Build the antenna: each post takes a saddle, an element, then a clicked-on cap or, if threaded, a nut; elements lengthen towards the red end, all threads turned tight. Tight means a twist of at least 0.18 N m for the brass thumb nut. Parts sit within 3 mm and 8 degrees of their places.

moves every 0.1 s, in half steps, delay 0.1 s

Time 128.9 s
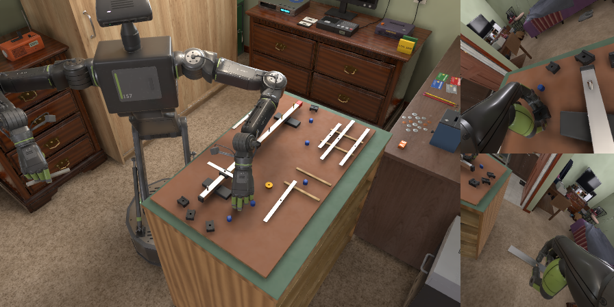C543 R341727462500600502552502415004t517533606i518558608m506545563r490543555l478542551e276680537 L503756458500600501510499599024t515474625i524436626m506435625r490460564l479461558e539695549

L483464507500510500500t502478493i498512496m499510496r500500497
L466450514500520500500t502479494l501500498
L441438523500534500500r500500497l500500498e504476499
L420430529500546500500l500500498e500480490
L412438530500552500500r499500497l500500498e497492482
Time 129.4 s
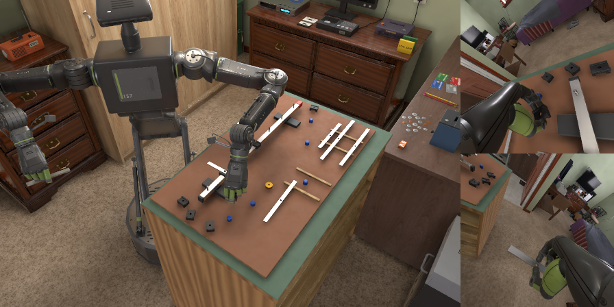C543 R341727462500600502552502415004t517533606i518558608m506545563r490543555l478542551e276680537 L493744461500600501530499595023t515474624i523436626m506436625r491460560l479461555e539691548

L416450530500550500500e493496475
L437464524500538500500r500499498l500499498
L458478516500524502500
L481492510500512502500
Lr499499499l500499499
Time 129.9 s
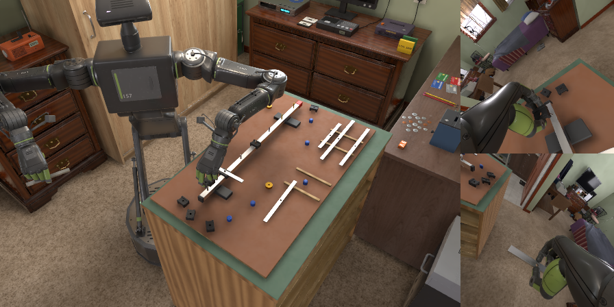C543 R341727462500600502552502415004t517533606i518558608m506545563r490543555l478542551e276680537 L476734467500600500561499579023t515474624i523436626m506436625r490459557l479460552e538690544

hold
hold
L500502500500498500500m500509497r500499499
L498510498
L498520498500498500500
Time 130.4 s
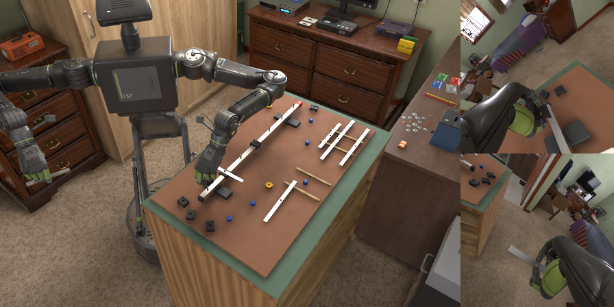C543 R341727462500600502552502415004t517533606i518558608m506545563r490543555l478542551e276680537 L475735467500600500561500579023t515474624i523436626m506436625r490458556l478459551e538691544

L500526500
L500530502
L500528502
L500526502
L500524502
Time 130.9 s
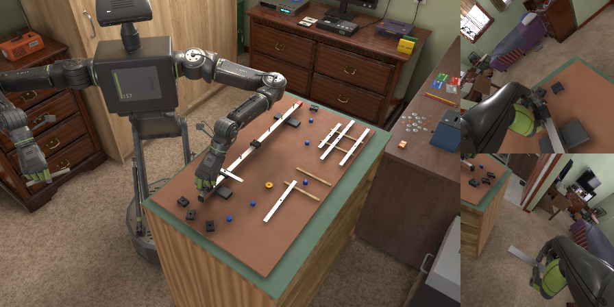C543 R341727462500600502552502415004t517533606i518558608m506545563r490543555l478542551e276680537 L475743466500600501560499580023t515474624i523436626m506436625r490458556l478459551e537693544

L500518502
L500510502
L500502502
L500500502
hold
hold
